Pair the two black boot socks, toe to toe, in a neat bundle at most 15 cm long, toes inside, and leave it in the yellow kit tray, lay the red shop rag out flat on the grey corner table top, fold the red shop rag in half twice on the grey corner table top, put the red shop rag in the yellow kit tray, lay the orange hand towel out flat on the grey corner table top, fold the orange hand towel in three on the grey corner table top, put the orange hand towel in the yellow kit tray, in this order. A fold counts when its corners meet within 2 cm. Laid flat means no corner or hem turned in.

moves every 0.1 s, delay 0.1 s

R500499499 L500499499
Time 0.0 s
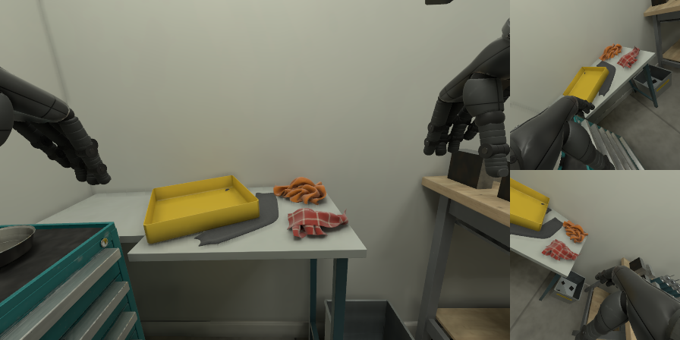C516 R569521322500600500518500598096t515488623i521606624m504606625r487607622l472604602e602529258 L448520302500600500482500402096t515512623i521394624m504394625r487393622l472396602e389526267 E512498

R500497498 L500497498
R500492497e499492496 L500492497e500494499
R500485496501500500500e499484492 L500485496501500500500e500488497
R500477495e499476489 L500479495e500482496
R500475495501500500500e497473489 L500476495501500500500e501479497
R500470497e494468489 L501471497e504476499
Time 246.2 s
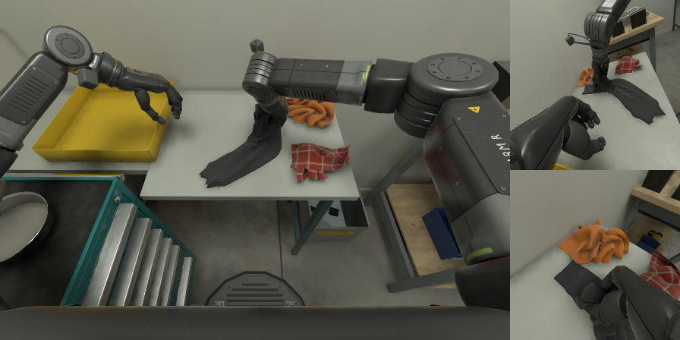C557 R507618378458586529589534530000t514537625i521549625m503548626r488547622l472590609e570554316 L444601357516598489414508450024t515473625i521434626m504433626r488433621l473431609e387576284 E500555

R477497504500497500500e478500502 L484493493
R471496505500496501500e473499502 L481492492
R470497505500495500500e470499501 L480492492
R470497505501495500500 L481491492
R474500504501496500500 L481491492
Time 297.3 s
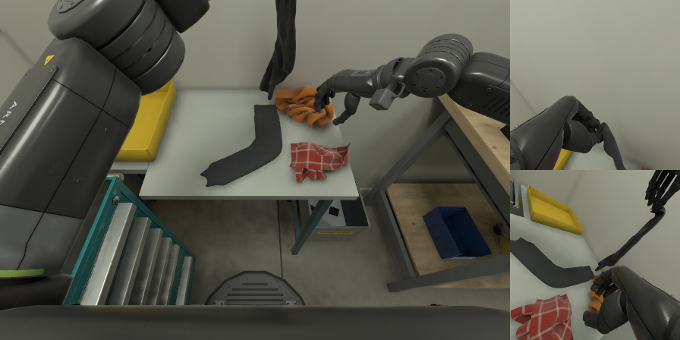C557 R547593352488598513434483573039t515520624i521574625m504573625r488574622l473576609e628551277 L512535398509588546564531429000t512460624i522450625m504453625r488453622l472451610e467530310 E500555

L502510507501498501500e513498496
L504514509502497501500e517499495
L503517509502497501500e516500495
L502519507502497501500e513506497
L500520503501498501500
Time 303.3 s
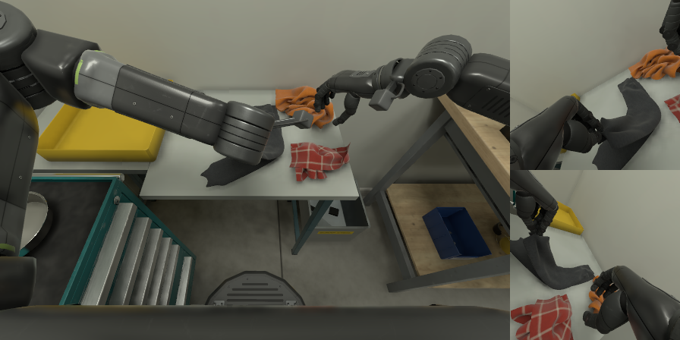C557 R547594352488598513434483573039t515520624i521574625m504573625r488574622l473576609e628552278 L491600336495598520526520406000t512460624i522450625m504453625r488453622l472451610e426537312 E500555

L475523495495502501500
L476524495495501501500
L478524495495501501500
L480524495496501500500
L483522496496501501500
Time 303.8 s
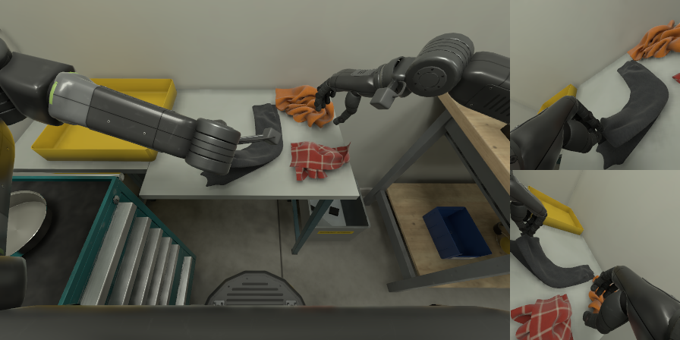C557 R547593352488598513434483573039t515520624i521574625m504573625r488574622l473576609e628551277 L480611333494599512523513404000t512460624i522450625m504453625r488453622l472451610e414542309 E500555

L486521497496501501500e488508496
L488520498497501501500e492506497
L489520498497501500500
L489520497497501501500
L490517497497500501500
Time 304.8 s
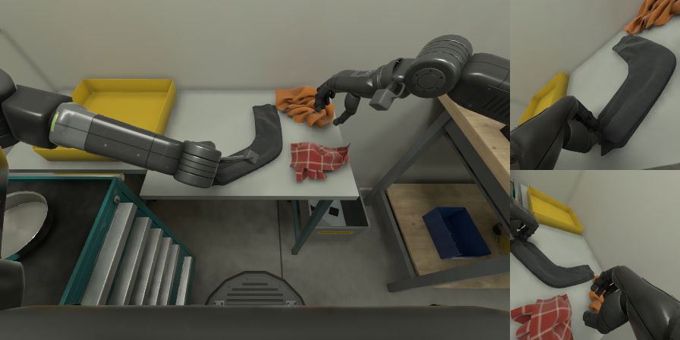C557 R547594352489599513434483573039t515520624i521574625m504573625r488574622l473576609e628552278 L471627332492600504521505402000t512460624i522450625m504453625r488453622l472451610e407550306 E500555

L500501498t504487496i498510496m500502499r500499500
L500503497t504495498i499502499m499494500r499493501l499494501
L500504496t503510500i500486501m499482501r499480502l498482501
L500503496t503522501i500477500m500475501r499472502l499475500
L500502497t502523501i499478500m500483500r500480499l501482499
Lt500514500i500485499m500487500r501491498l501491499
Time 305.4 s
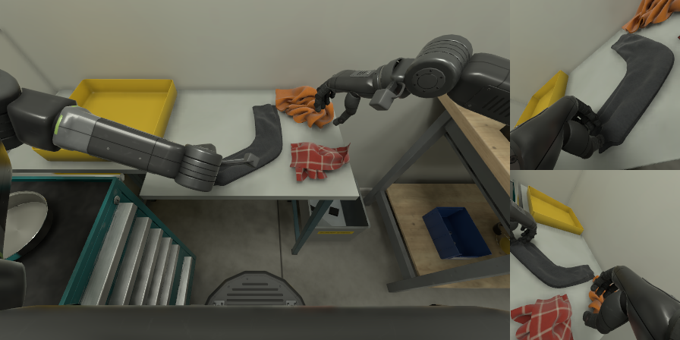C557 R547594352489599513434483573039t515520624i521574625m504573625r488574622l473576609e628552278 L472629331492600504521505402032t515477625i521430626m504431625r487428623l471428610e408552306 E500555

Lm500494500r501497498l501494499
Li500498500
Lr500498500
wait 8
L499496499
L499491499
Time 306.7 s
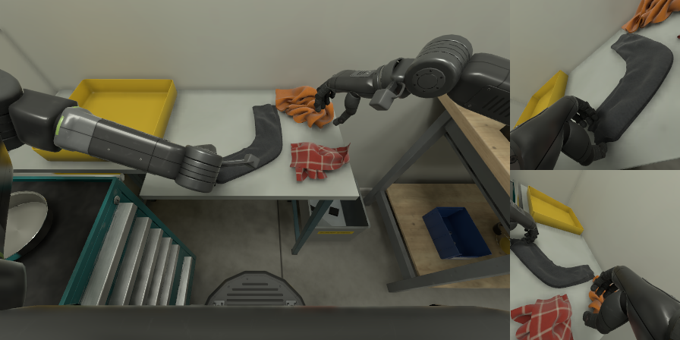C557 R547594352489599513434483573039t515520624i521574625m504573625r488574622l473576609e628552278 L472629331492600504521505402043t515482624i521425626m504425625r488424622l472422609e408552306 E500555

L499485499500501500500
L498481499500502500500e495484497
L497480499499505499500
L495481499499509498500
L493484498498514498500
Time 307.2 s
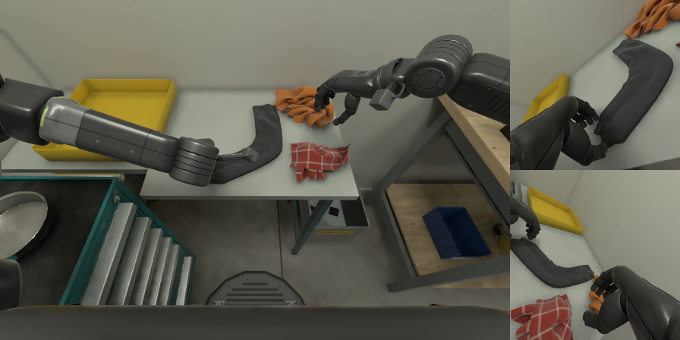C557 R547594352488598513434483573039t515520624i521574625m504573625r488574622l473576609e628552278 L471623331492600504518505402043t515482624i521425626m504425625r488424622l472422609e406547305 E500555

L492486498498516498500
L491488499498517497500
L491489499498518497500
L491489499498517497500
L493489498498516497500
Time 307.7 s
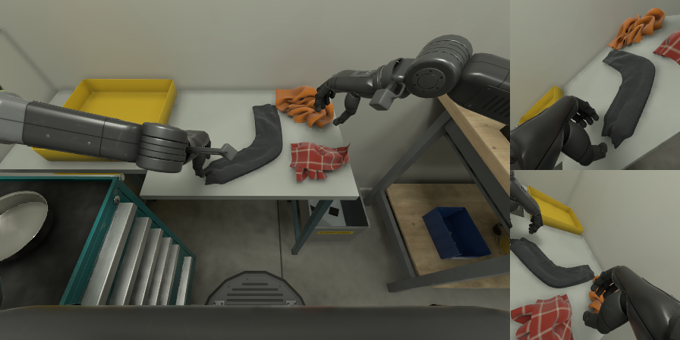C557 R547594352488598513434483573039t515520624i521574625m504573625r488574622l473576609e628552278 L468616331497600502490501401043t515482624i521425626m504425625r488424622l472422609e391542293 E500555

L494491499499513498500e483492482
L496493499499509498500
hold
hold
hold
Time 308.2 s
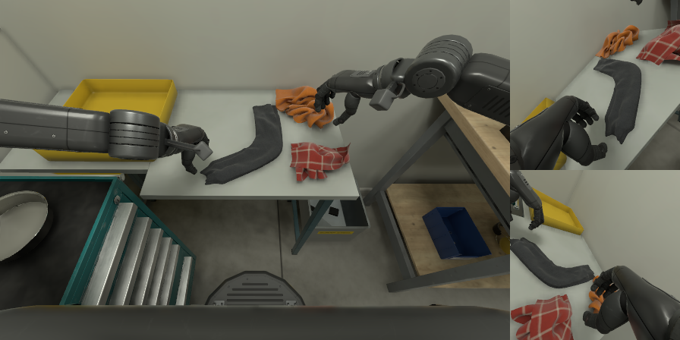C557 R547594352489599513434483573039t515520624i521574625m504573625r488574622l473576609e628552278 L466613330500600500474500403043t515482624i521425626m504425625r488424622l472422609e386540288 E500555

hold
hold
L499500499
hold
hold
L500500499
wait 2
L501499499500503501500t500502501i500497500m500497500r500497500l500497500
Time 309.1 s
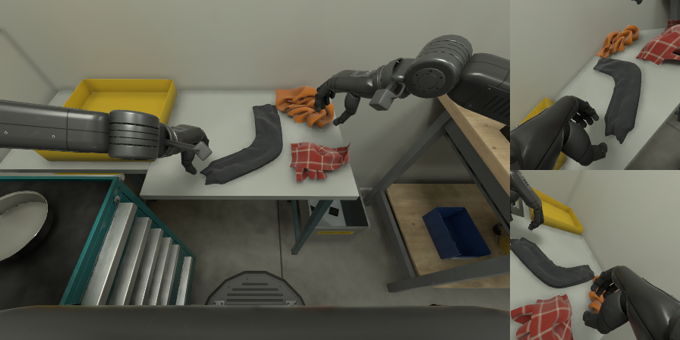C557 R547594352489599513434483573039t515520624i521574625m504573625r488574622l473576609e628552278 L466614330500600500474500403043t515482624i521425626m504425625r488424622l472422609e386540288 E500555

L503499499500505501500t500508501i500492500m500491500r500492500l501494500
L506500499499510501500t500513500i500487500m500486500r500487500l501487499
L508500499498513501500t500512500i500488500m500488500r500488500l500488499
L509500499498516501500
L510501498498516500500
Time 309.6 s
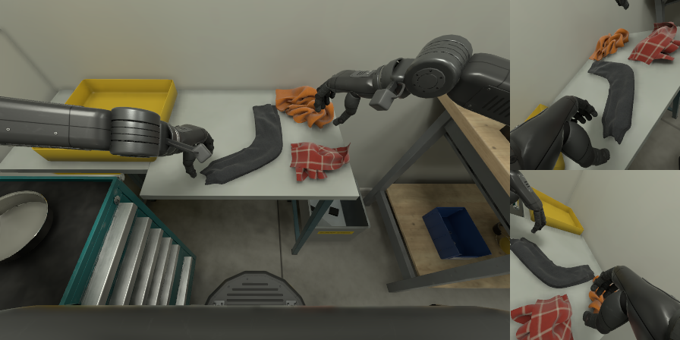C557 R547594352489599513434483573039t515520624i521574625m504573625r488574622l473576609e628552278 L468614330499600498464498407066t515494625i521412626m504412626r487412622l473410608e387539288 E500555

L510503498498515500500
L509506499498514500500
L506512499499510501500e507501507
L503517499499506500500e505505506
L501517498
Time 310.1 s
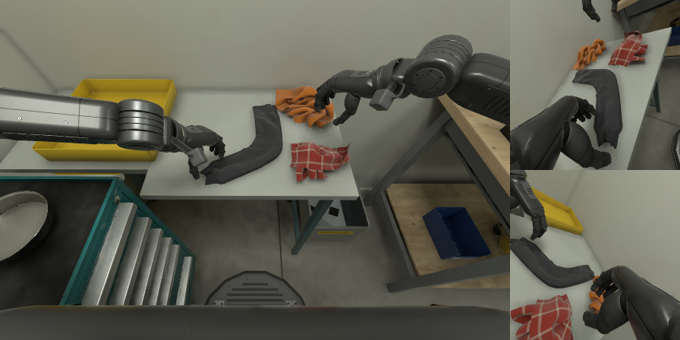C557 R547594352489599513434483573039t515520624i521574625m504573625r488574622l473576609e628552278 L472617330497600496443495418072t515497625i521410626m504410626r487409622l472407608e389538290 E500555

L500512499500501500500
L499506499
hold
hold
hold
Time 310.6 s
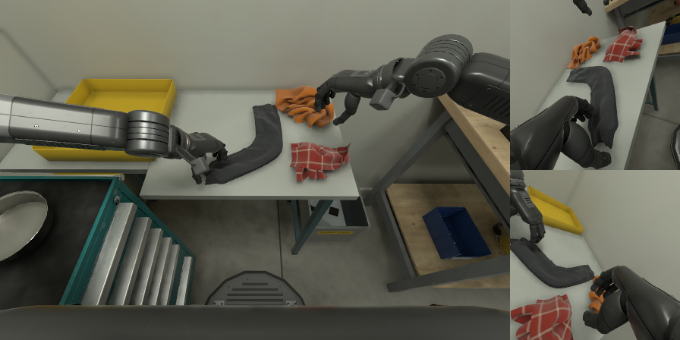C557 R547594352489599513434483573039t515520624i521574625m504573625r488574622l473576609e628551278 L472622330496600495441494419072t515497625i521410626m504410626r487409622l472407608e390541292 E500555

L500504499
L500510499
L500516499
L499517499
L499513496
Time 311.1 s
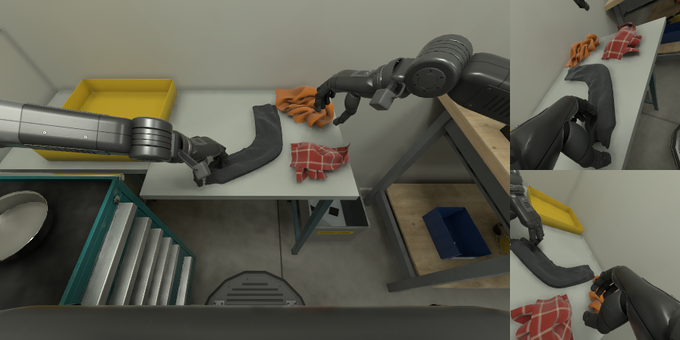C557 R547594352489599513434483573039t515520624i521574625m504573625r488574622l473576609e628551278 L473626330496600495441494419072t515497625i521410626m504410626r487409622l472407608e390543293 E500555

L498508492
L495503482501500499500
L492502472502500498500
L492504473506500496500
L494506480510500493500
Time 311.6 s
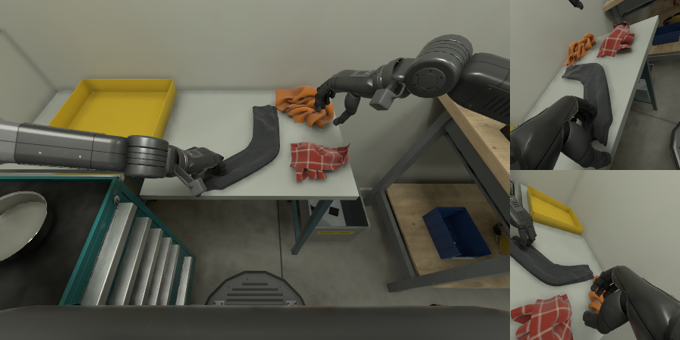C557 R547594352488598513434483573039t515520624i521574625m504573625r488574622l473576609e628552278 L471629323498600498441497419073t515497625i521409626m504409625r487409622l472407608e387548290 E500555

L496508489513500490500e480528474
L497509494515500488500i500501499m501501500e481530471
L498509496516500487500
L498509497516500488500
L498508497514500490500i500501500
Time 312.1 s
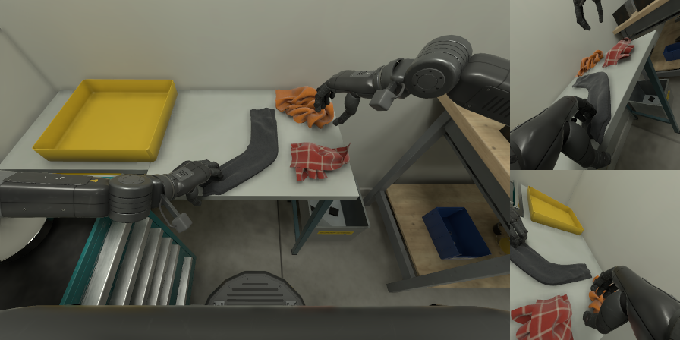C557 R547594352489598513434483573039t515520624i521574625m504573625r488574622l473576609e628552278 L470633320515597521443526422073t515497625i521409625m504409625r487409622l472407608e378561277 E500555

L498506498511500492500
L499503498
L500501499502500498500
L500500500i501501501m500502500
hold
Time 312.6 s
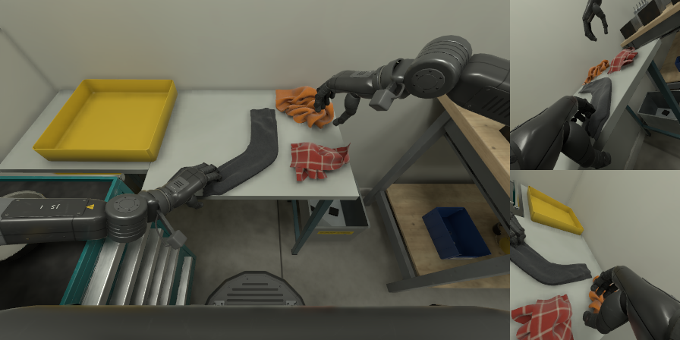C557 R547594352489598513434483573039t515520624i521574625m504573625r488574622l473576609e628552278 L470635320524591533446541426073t515497625i521410625m505409625r487409622l472407608e375569269 E500555

Lm499502500
Li500503500m499503500r500502500l500502501
L500500499t500497500i499504500m500505500r500505500l500505501
L501499498m500505500
L502499497t500497500i500505500m500505500r500505500l500505500
L502499497t500497500m500505500r500505500l500505500
L502499497t500497500i500504500m500505500r500505500l500505500
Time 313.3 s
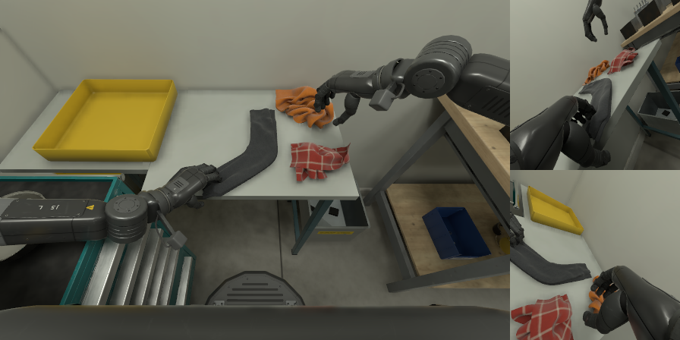C557 R547594352489598513434483573039t515520624i521574625m504573625r488574622l473576609e628552278 L471634320524591533446541426066t515494625i521414626m504413625r487415622l472414609e375570269 E500555

L502499497t500497500i500505500m500505500r500505500l500505500
L502499497t500497500m500505500r500505500l500505500
L502499498t500497500i500505500m500505500r500505500l500505500
L502499498t500497500i500505500m500505500r500505500l500505500
L502498498t500496500i500505500m500505500r500505500l500505500
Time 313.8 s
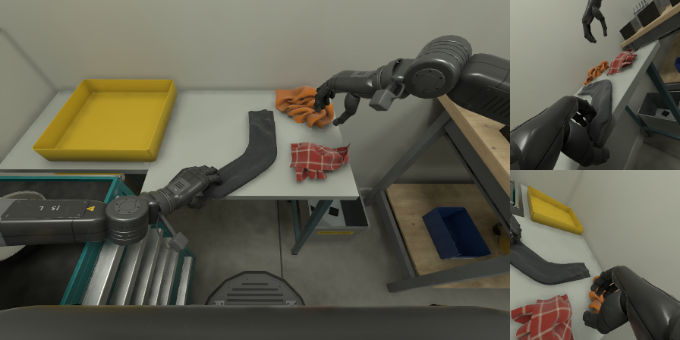C557 R547594352489598513434483573039t515520624i521574625m504573625r488574622l473576609e628552278 L472634319524591533446541426056t515490625i521419626m504418625r488423622l472423609e375570270 E500555

L502498498t500496500i500505500m500505500r500505500l500505500
L502499498t500496500i500505500m500505500r500505500l500505500
L502499498t500495500i500506500m500505500r500505500l500505500
L502499497t500495500i500506500m500505500r500505500l500505500
L502498497t500494500i500506500m500505500r500505500l500505500
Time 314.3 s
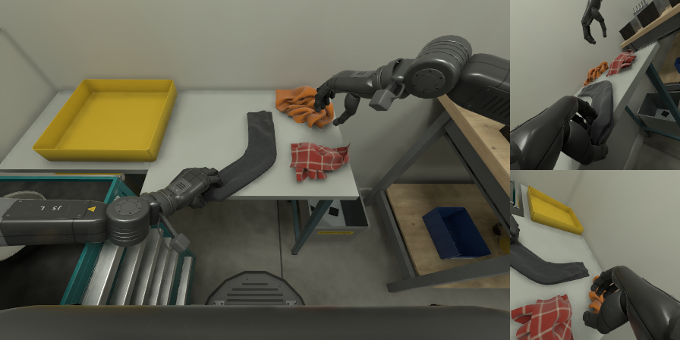C557 R547594352489598513434483573039t515520624i521574625m504573625r488574622l473576609e628552278 L473633318524591533446541426044t515484625i521425626m504424625r488431622l472430609e375570270 E500555

L502498497t500494500i500506500m500505500r500505500l500505500
L500497498t500494500i500507500m500505500r500505500l500505500
L499496498t500494500i500507500m500505500r500505500l500505500
L498495498t500494500i500508500m500505500r500505500l500505500
L498495498t500494499i500508499m500505500r500505500l500505500
